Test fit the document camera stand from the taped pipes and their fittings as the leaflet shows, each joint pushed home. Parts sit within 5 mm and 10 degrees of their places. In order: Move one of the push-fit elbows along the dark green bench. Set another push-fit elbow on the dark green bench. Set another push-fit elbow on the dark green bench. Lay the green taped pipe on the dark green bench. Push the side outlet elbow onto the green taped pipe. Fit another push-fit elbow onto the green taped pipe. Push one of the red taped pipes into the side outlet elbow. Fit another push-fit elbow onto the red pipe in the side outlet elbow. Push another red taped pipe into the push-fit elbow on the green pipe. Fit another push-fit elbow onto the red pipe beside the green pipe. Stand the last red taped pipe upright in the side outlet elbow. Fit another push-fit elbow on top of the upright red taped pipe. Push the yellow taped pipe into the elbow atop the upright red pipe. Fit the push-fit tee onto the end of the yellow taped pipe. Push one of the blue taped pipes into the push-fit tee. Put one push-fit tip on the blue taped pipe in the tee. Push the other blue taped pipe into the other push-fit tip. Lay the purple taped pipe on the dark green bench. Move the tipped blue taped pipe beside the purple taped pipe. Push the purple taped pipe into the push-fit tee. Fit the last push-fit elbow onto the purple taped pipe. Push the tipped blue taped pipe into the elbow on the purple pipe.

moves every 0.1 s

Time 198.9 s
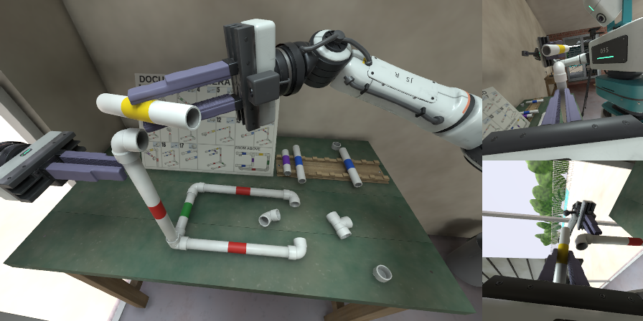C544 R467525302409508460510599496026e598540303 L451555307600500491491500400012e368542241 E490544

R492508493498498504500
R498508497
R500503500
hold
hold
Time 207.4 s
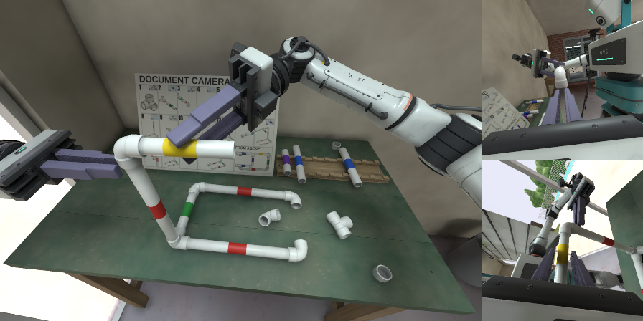C544 R476542303429526434504594533040e585544308 L450553307600500491491500400012e367542240 E490544

R504499503 L498484500e499491500
R508497507 L498484500
R515495514 L498487500
R522495520500501499500 L499491500
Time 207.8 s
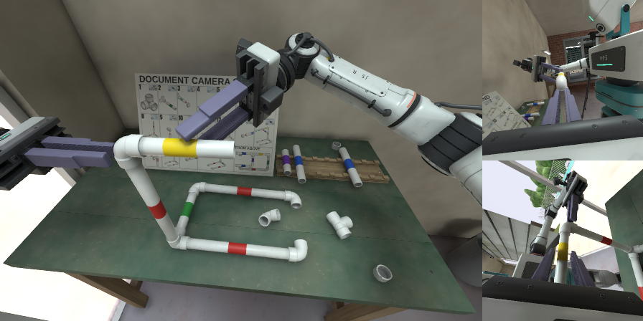C544 R480541307429526434504594533040e586543308 L449546307600500491491500400012e367539240 E490544

R527503520502502496500 L500496500500501500500
R530513517503503492506
R531524514505505488500
R533533512506507485500
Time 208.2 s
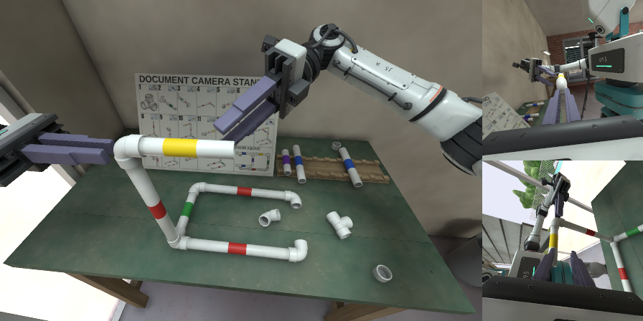C544 R493546314429537440517592536040e594541305 L449545307599500490490500401012e367538240 E490544

R534535511507507484500e525491487
R534535512507507484500e523489487
R534536513507507484500
R534536514507507484500
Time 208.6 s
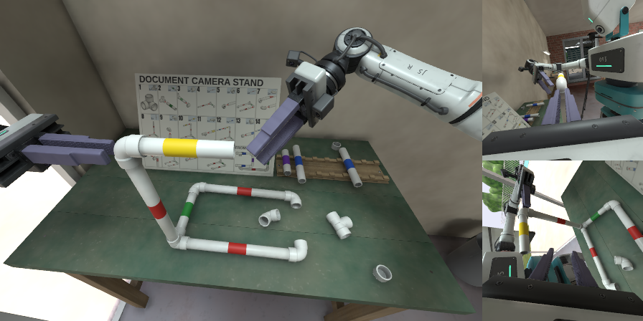C544 R508562320435559453542580542046e604537299 L449545307599500490490500401012e367539240 E490544

R534535515507508484500
R535535515507508484500
R535535516507507484500
R535534517507507484500
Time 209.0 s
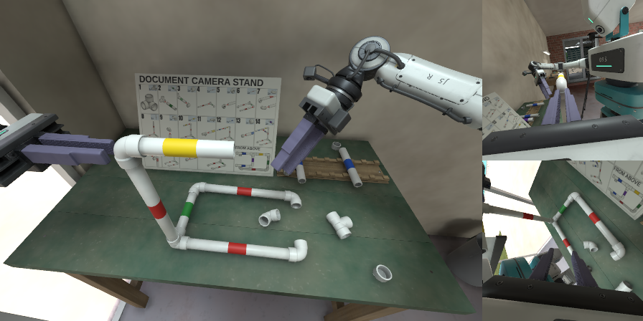C544 R524578327447578467565563543046e610536294 L449545307599500490490500401012e367539240 E490544

R536534514507507484500
R537534510507507484500
R537533506507508484500
R537533502507508484500
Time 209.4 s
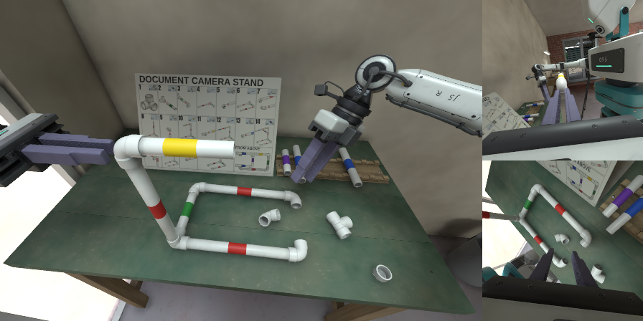C544 R540593331464592481583540540046e616536289 L449545307599500490490500401012e367539240 E490544

R538533496507507485500
R539533493507507485500
R540532491506508484500
R538530490506507484500
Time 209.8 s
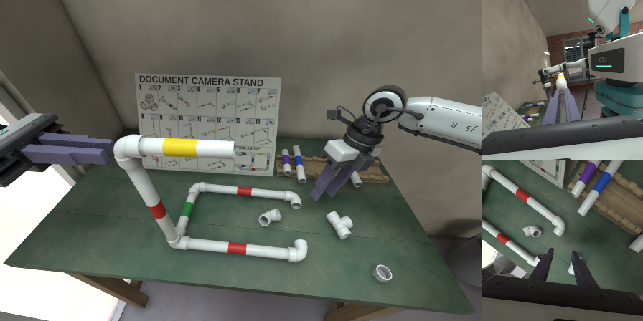C544 R558607329486599494593515532046e622537281 L449545307599500490490500401012e367539240 E490544

R531524491505506488500
R522517494504504491500
R511509497502502495500
hold
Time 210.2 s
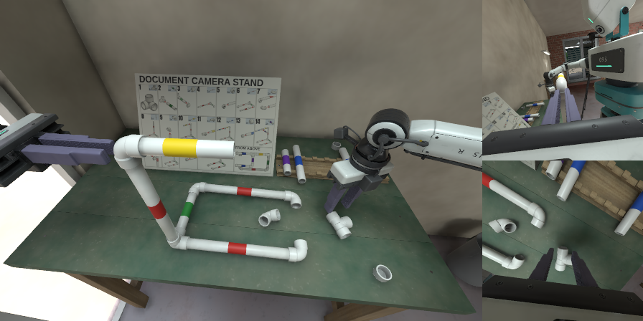C544 R568615326500600501596500526046e625538277 L449545307599500490490500401012e367539240 E490544

hold
hold
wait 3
R501511500e499498502
R501522500e498503502
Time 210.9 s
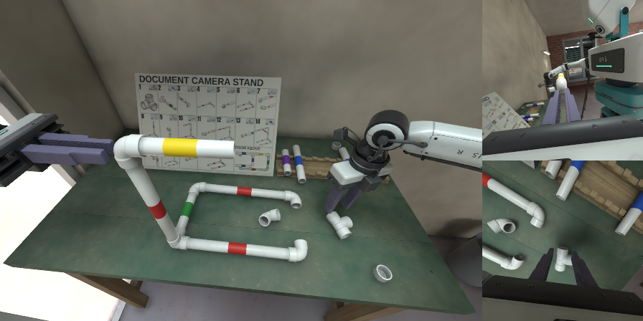C544 R568617326500600500596500526046e625537277 L449545307599500490490500401012e367538240 E490544

R500526501e498508502
R500527500e497508503
R500520500e498504503
R500511500
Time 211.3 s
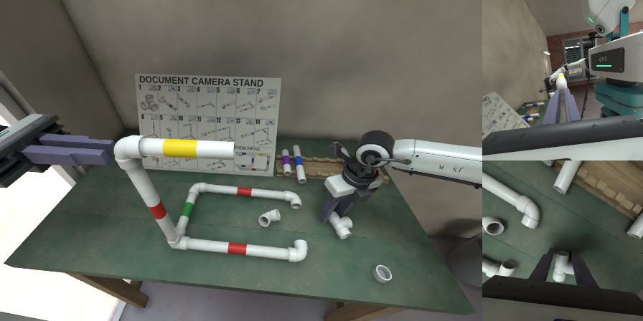C544 R568628326500600500596500526046e623541279 L449545307599500490490500401012e367539240 E490544

hold
hold
R500500500500500500460
R500500500500500500460
R500500500500500500460
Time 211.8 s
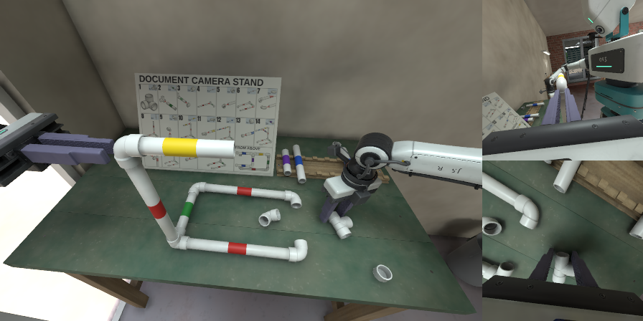C544 R568629326500600500596500526046e623541279 L449545307599500490490500401012e367538240 E490544

hold
R500500500500500500468
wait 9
R500499500
R500495500
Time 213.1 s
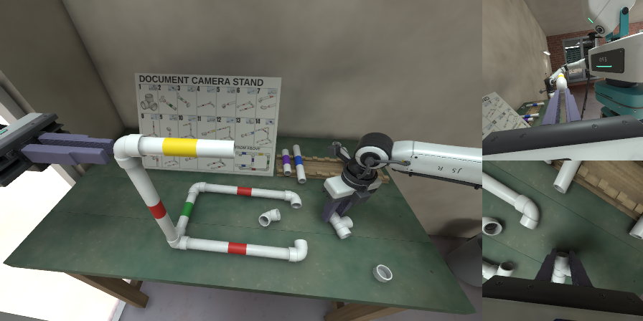C544 R568629326500600500596500526032e623541279 L449545307599500490490500401012e367538240 E490544

R500488500
R498478499500499500500
R495469498500497500500
R487465495500493499500 L500501499
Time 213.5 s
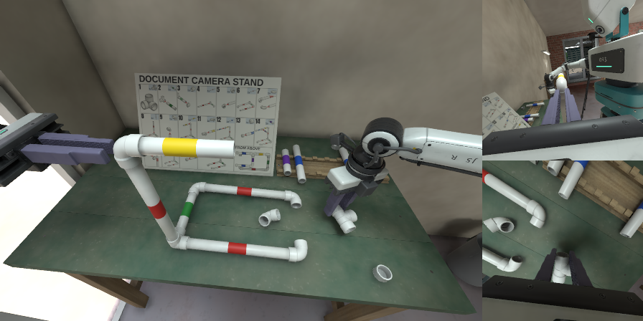C544 R566618325500600501595500530032e624538278 L449545307599500490490500401012e367538240 E490544

R479464492500488499500 L500503500
R473463490500485500500 L500507500
R470463489499483500500 L501510500
R468464488499482499500 L501511500
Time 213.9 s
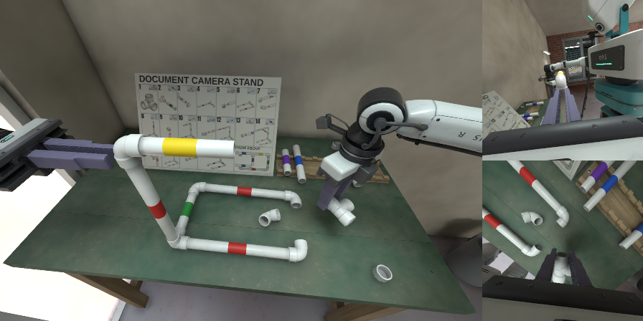C544 R554601321500600501586499552032e621535283 L449548306599500490490500401012e367539240 E490544

R468464488500482499500 L500512500
R468464488500482500500e481485520 L501512500500501500500
R468463488500483500500e479481520 L501511500
R468464488500483500500 L501509500
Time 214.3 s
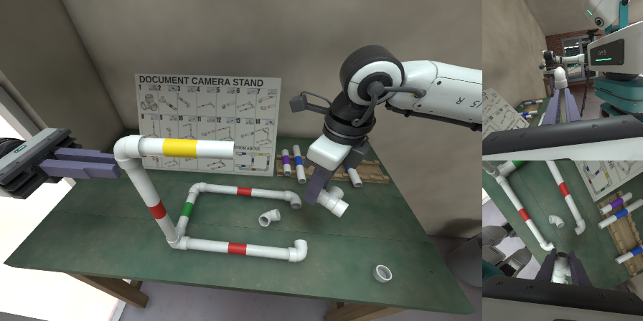C544 R540585315501600502568498573032e612528292 L449554306599500489489500401012e368541241 E490544

R468464488500482500500 L500507500
R469463489500482500500
R469463489500482500500
R468464488500482500500e470472512
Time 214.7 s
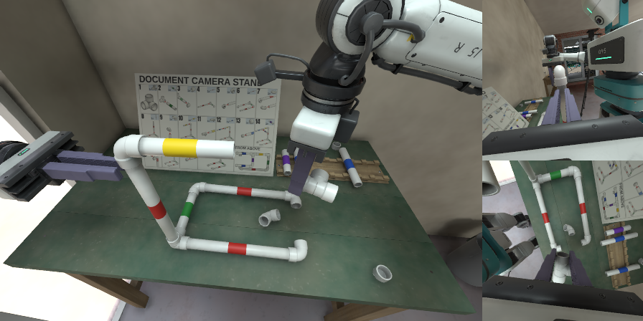C544 R525568310500600503545497589032e600520300 L449555306599500489489500401012e368542241 E490544

R468464488500483500500e469467508 L500500500
R468464488500483500500e470466504
R468464489500483500500e470465500
R469465490500483500500e470466497
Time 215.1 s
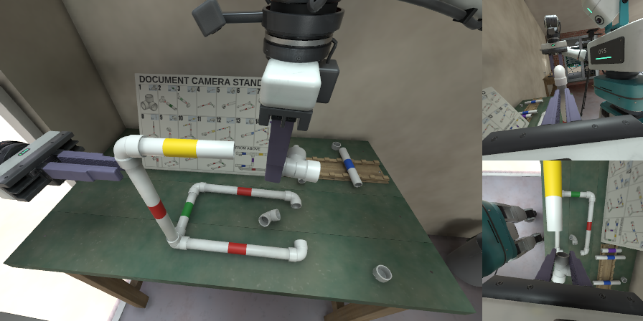C544 R511552305501600503520497598032e586504303 L449555307599500489489500401012e368542241 E490544

R470469490500485500500e471470495
R473480494500490500500e474481497
R478491499
R488497501500499501500
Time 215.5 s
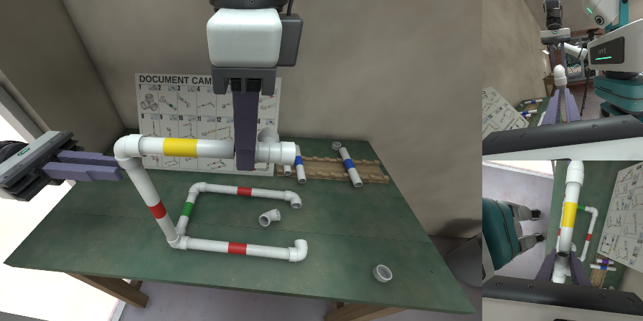C544 R500544303501600503508497600032e574495302 L449555306599500489489500401012e368542241 E490544

hold
hold
hold
hold
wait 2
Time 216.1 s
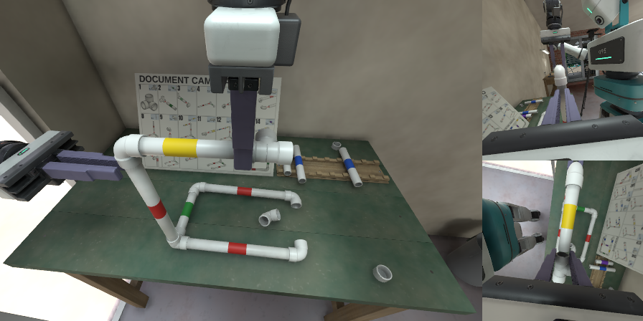C544 R500544303500600503507497600032e573495302 L449555307599500489489500401012e368542241 E490544

R497500500500499500500 L503500500
R494500501 L506500500
R492500501 L506500500
R491500500 L504500500
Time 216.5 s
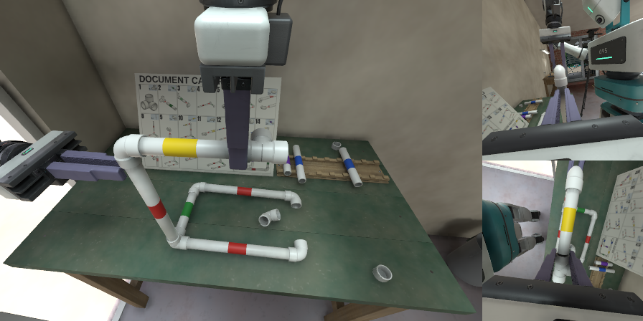C544 R498544303500600503506497600032e571495302 L451555306599500489489500401012e368542242 E490544

R491500500
R492500501 L501500500
R493500501
R495500501 L501500500
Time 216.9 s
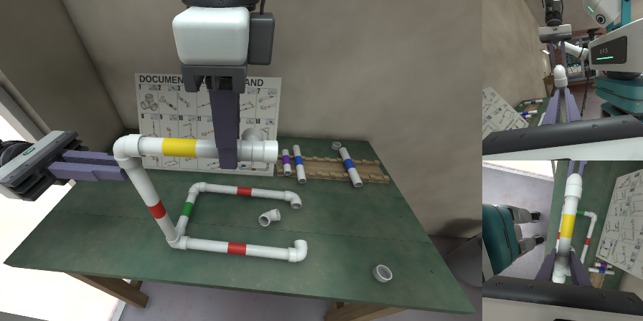C544 R495544303500600503506497600032e568495302 L452555307599500489489500401012e368542242 E490544

R496500500
L503500499501501500500
hold
hold
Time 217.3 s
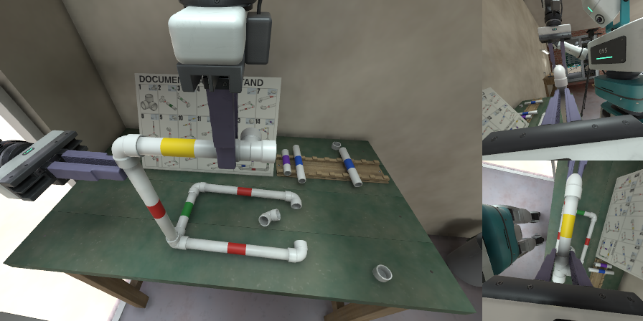C544 R495544303500600503506497600032e568495302 L451555307599500489489500401012e368542242 E490544

hold
hold
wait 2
R497500499
R497500498500501501500
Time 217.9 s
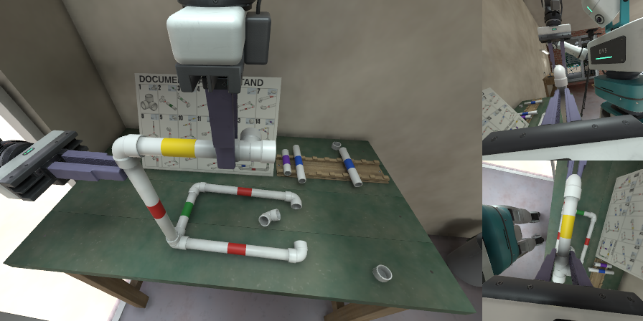C544 R494544303500600503507497600032e567495302 L451555306599500489489501401012e368542242 E490544

R498500497500502501500
R498500496500502501500
R498500496500502501500
R497500497500502501500
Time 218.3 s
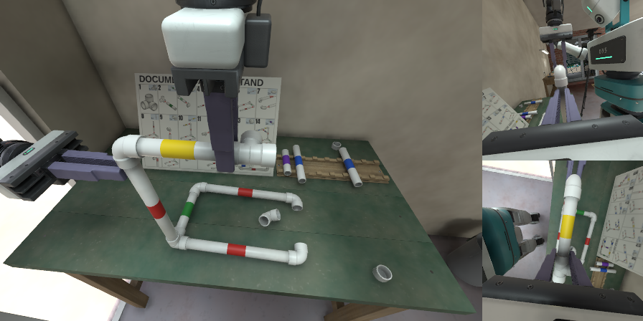C544 R494544302500600504510496599032e568494302 L452555306599500488488501401012e368542242 E490544

R497500498
hold
R498500499
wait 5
L502500500500500500528
hold
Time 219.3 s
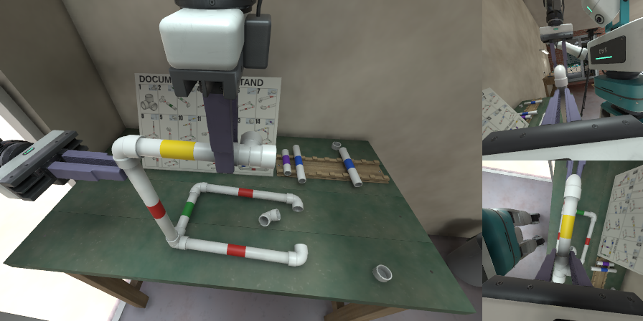C544 R494544302500600504511496599032e568494302 L451555306599500488488501401012e368542242 E490544

hold
hold
R499500500500500500500
L499500500
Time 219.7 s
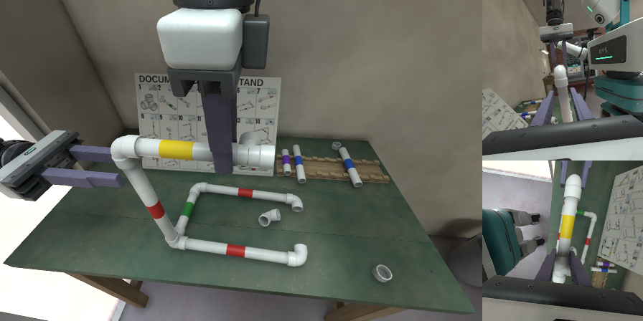C544 R494544301500600503511497599032e567494302 L452555306599500488488501401040e368542242 E490544

R500500500 L498500500
R501500500 L498500500
L498501500
R501500500 L498501500
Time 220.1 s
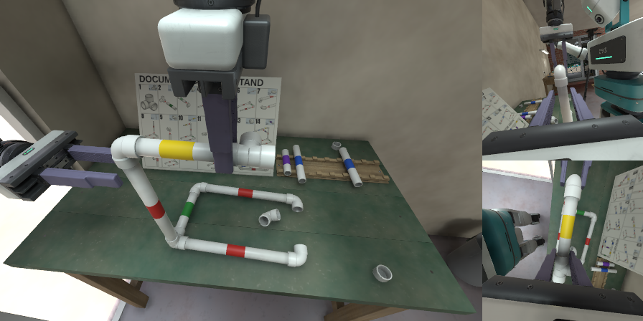C544 R494544301500600503511497599032e567494302 L451555306599500488488501401040e368542242 E490544

hold
hold
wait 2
L501500500
L504500499
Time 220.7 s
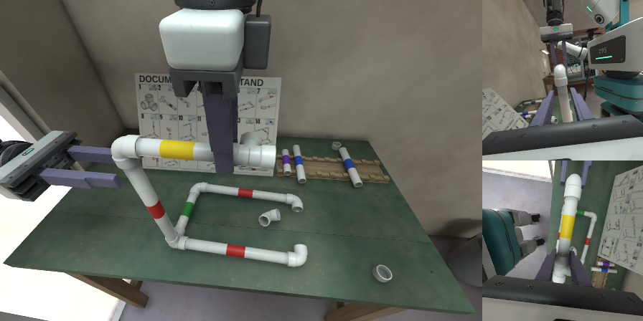C544 R494544301500600503511497599032e568494302 L451555306599500488488501401040e368542242 E490544

L508499498
L511499499
L511500499
L509500499
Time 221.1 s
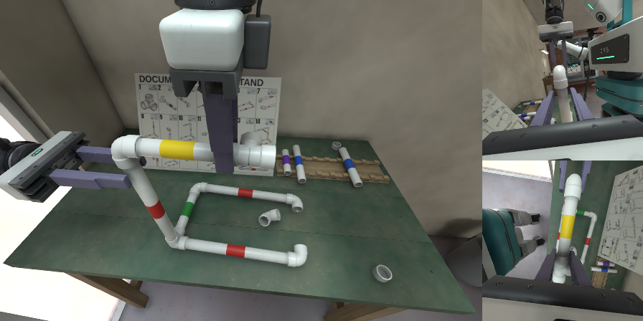C544 R494544301500600503511497599032e568494302 L456555306599500488488501401040e368542242 E490544

L505500499
hold
hold
L499500500500500500460
hold
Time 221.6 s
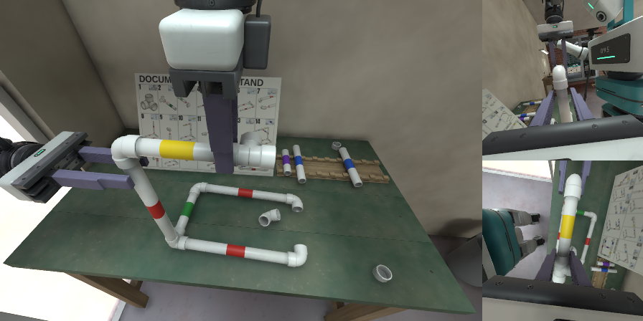C544 R494544301500600503511497599032e568494302 L457555305599500488488501401040e368542242 E490544

hold
hold
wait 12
R500500499
R500500498500501500500
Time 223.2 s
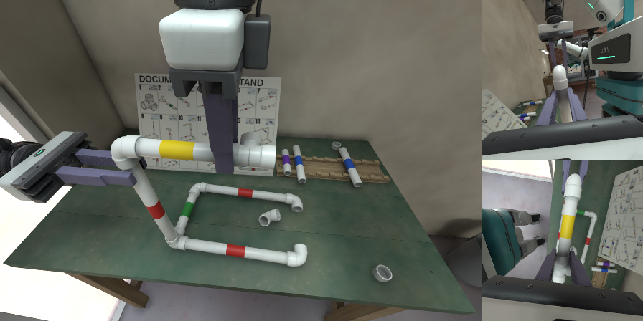C544 R494544301500600503511497599032e568494302 L457555306599500488488501401026e368542242 E490544

R500500498500502500500
R500500497500503500500
R500500497500503500500
R500500498500503500500
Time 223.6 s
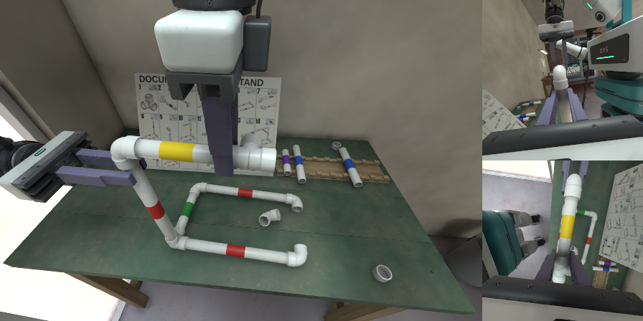C544 R494545300500600503513497599032e568493302 L457555305599500487487501401026e368543243 E490544

hold
R500500500500502500500
hold
R500500500500502500500
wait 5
R500500500500502500500 L500500500500498500516
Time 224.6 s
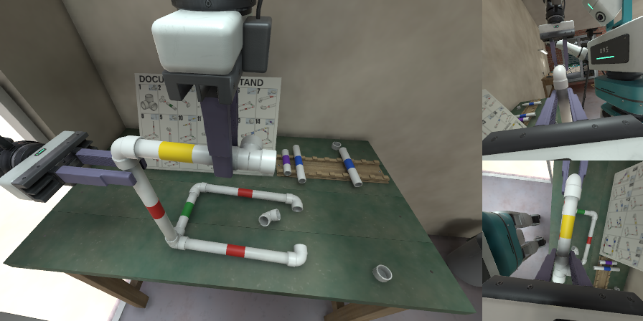C544 R494545300500600503515497599032e568493302 L457555305599500487487501401026e368543243 E490544

R500500499500503500500
R500500499500502500514
hold
R500500500
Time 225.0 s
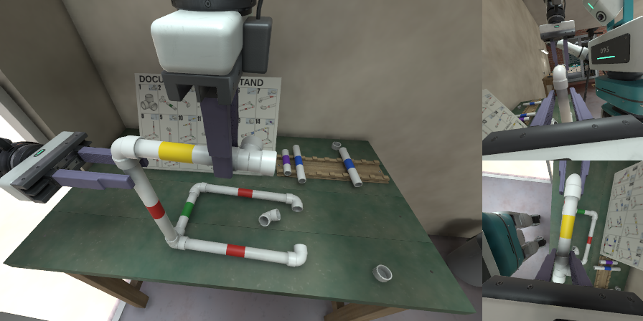C544 R494545299500600503516497599032e568493302 L457555305599500488488501401042e368542242 E490544

hold
hold
hold
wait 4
L499500501
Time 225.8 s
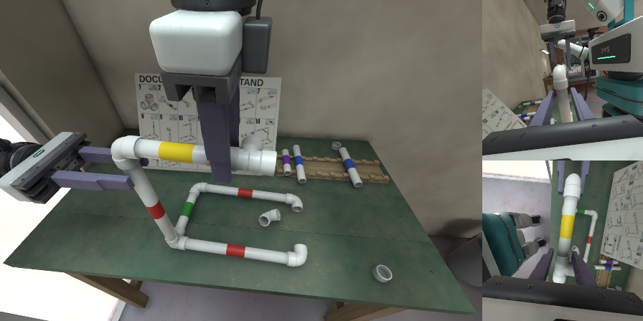C544 R494545299500600503517497599046e568493301 L457555305599500489489501401042e368542242 E490544

L493500501
R500499500 L487499501
R500494500 L482496502500501500500e499494499
R500488499 L480492502500501500470
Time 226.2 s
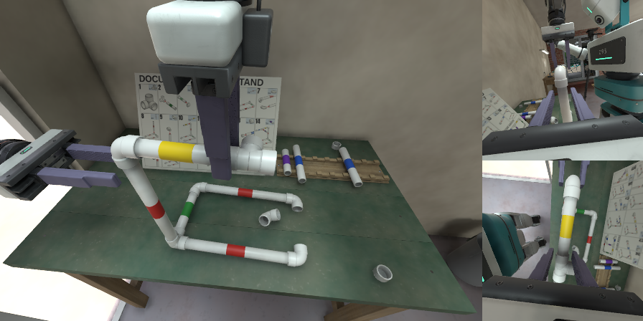C544 R494542299500600503517497599046e567493301 L450553306599500488488501401042e368541242 E490544

R500478499e498486492 L487485501500502500500
R501470500e500476485 L495480500499503500500
R509467505501502501500e507478483 L499481499
R519468511502504501490e517482482 L500487500500501500500
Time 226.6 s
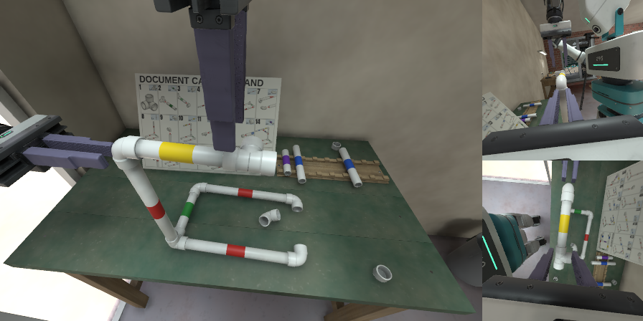C544 R497530301499600504519496598046e568485296 L448546306599500486486500401012e368539243 E490544

R528478518503507502500e527489485 L500493500
R534492522504510503500
R536510524505512504500
R536523524506514505500
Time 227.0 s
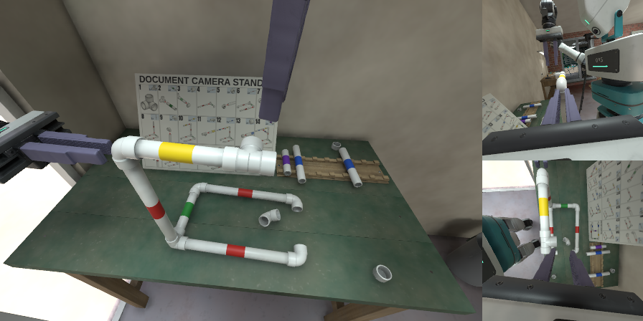C544 R512529310495599511535491593036e583485291 L448545306599500485485500401012e368538243 E490544

R535530524507516505500
R535533524507516505500
R535534524506516505500
R536533523506516505500e538525486
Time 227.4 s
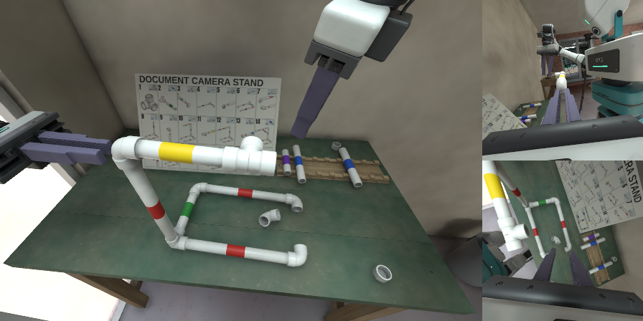C544 R528544321491597523558486581036e602496288 L448545306599500485485500401012e368538242 E490544

R536533523506515505500e536525483
R536532523507515505500
R536533524507516505500
R536533524506516505500
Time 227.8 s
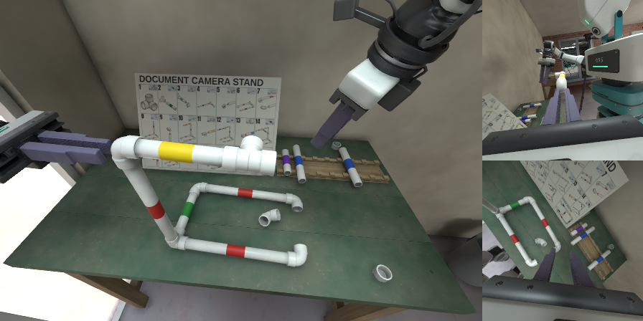C544 R544559331490593535576485563036e617508280 L448545306599500485485500401012e368538243 E490544

R536533524506516505500
R536533523507516505500
R537532523507516505500
R537532524507516505500
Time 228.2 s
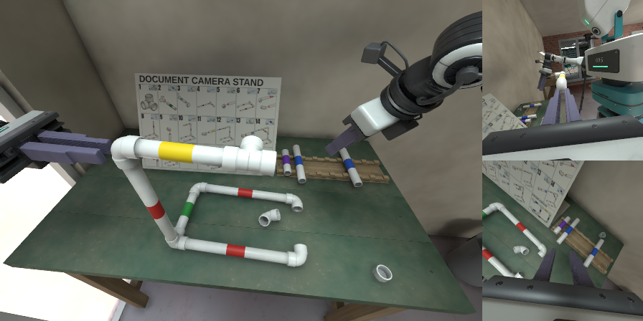C544 R560573342492588546590487541036e627521271 L448545306599500485485500401012e368538243 E490544

R537533524506516505500
R537533523506516505500
R537532523507516505500
R538532523507515505500
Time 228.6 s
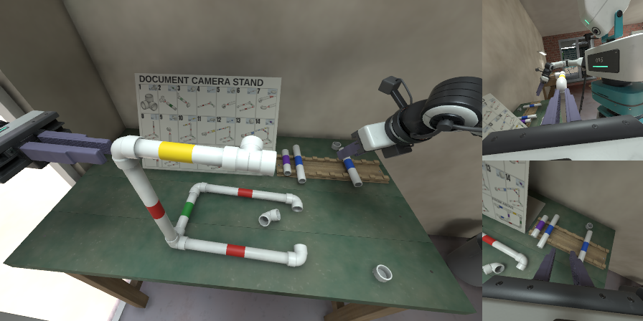C544 R575586351497584554598491519036e632530263 L448545306599500485485500401012e368538243 E490544

R537533523507514505500
R536534523506514505500
R535535522505512504500
R533535520504510503500e498502505
